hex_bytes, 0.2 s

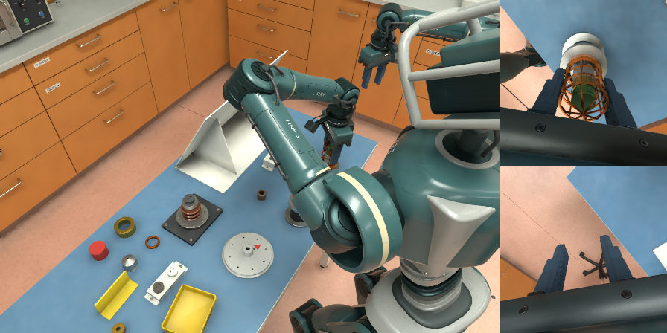R 379 667 1006, 0 100 1, -88 0 -47, 41. L 230 752 773, 0 100 1, -22 -1 98, 45. Base. Camera 868, 0 72 69, 100 0 0

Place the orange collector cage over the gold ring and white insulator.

800800800800800800A0F8007FF81C800800800ACE800800800
